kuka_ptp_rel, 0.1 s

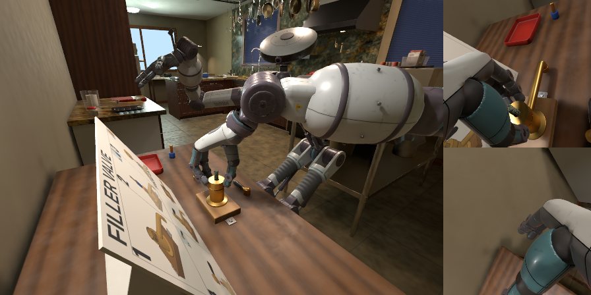R joints 105 53 -29 123 58 -95 139, 751 -231 333, 62 69 -36, 54 -72 -44, 119, tips 21 -14 152, 30 130 154, 6 130 155. L joints 150 74 -106 109 109 -60 -17, 693 341 92, -2 0 -100, -65 76 2, 37, tips 20 -29 153, 34 -85 155, 9 -86 154. Torso joints 273. Camera 886 757 375, -41 -82 -39, -89 45 -1

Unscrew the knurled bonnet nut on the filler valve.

L: PTP_REL {A1 0.45, A2 0.28, A3 -0.14, A4 2.29, A5 -6.66, A6 -0.55, A7 11.56}
L: GRIP(21.3)
L: SET_thumb({thumb_x 0.1, thumb_y 1.8, thumb_z 0.3})
L: SET_middle({middle_x 0.1, middle_y -1.5, middle_z 1.1})
